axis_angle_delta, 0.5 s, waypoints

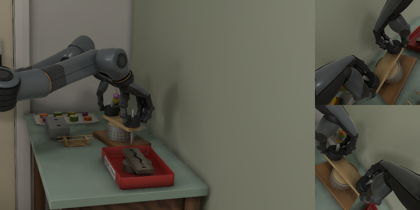R 730 -56 904, -1 0 -100, 83 55 0, 45, tips 17 17 124, 27 80 125, 6 77 125, -15 72 121. L 681 84 904, 0 0 -100, -100 2 0, 45, tips 16 -14 124, 26 -76 125, 6 -75 125, -14 -68 121. Camera 475 -1632 1344, 20 95 -24, 98 -19 5

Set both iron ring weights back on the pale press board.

right position: 0.0 0.0 2.6; gripper: 7.5; thumb: 0.0 -1.8 0.0; index: 0.1 1.6 0.0; middle: 0.0 1.8 0.0; ring: -0.2 2.3 0.0
left position: 0.0 0.0 2.7; gripper: 7.4; thumb: 0.0 1.5 0.0; index: 0.1 -1.7 0.0; middle: 0.0 -1.9 0.0; ring: -0.1 -2.0 0.1
